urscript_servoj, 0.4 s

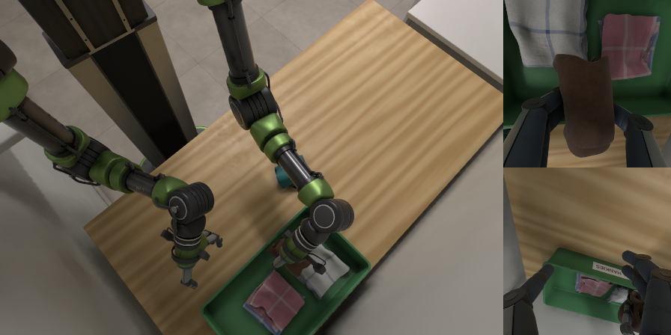R joints -28 -6 119 -48 -95 -99, 467 -129 915, 27 -1 -96, -46 87 -14, 100, tips 0 -58 146, 12 58 146, -12 58 146. L joints -7 18 86 48 -91 107, 579 57 882, 1 -16 -99, 7 -98 16, 20, tips 0 19 146, 12 -19 147, -12 -17 147. Torso joints 651. Base. Camera 561 -53 1750, -26 20 -94, 60 80 1
servoj([-0.4919, -0.0971, 2.0849, -0.8397, -1.6661, -1.7218]) # right
rq_move(53) # right
set_thumb([0.000, -0.058, 0.146]) # right
set_index([0.012, 0.058, 0.146]) # right
set_middle([-0.012, 0.058, 0.146]) # right
servoj([-0.1190, 0.3117, 1.4983, 0.8373, -1.5844, 1.8715]) # left
rq_move(214) # left
set_thumb([0.000, 0.019, 0.146]) # left
set_index([0.012, -0.019, 0.147]) # left
set_middle([-0.012, -0.017, 0.147]) # left
set_torso([0.651])
set_base([0.000, 0.000, 0.0000])

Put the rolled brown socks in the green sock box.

set_thumb([0.000, -0.059, 0.146]) # right
set_middle([-0.012, 0.059, 0.147]) # right
servoj([-0.1117, 0.2990, 1.4429, 0.8399, -1.5443, 1.8156]) # left
rq_move(219) # left
set_thumb([0.000, 0.018, 0.146]) # left
set_index([0.012, -0.017, 0.147]) # left
set_base([0.000, 0.000, -0.0005])
